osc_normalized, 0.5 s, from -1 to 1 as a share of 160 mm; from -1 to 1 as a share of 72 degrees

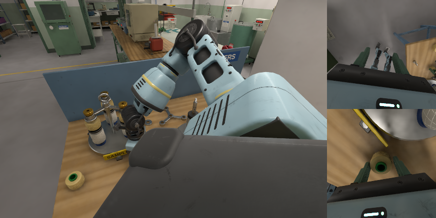R 375 -381 35, 0 1 -100, 27 -96 -1, 64. L 398 253 317, 0 1 -100, 31 -95 -1, 64. Base. Head -66 38. Camera 124 -79 576, 32 -72 -61, -91 -41 0

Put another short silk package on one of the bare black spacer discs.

[0.000, -0.001, -0.022, 0.000, 0.002, -0.001, -0.03, 0.000, 0.000, 0.000, 0.000, 0.000, 0.000, -0.16, 0.000, 0.000, 0.000, 0.000, 0.000]
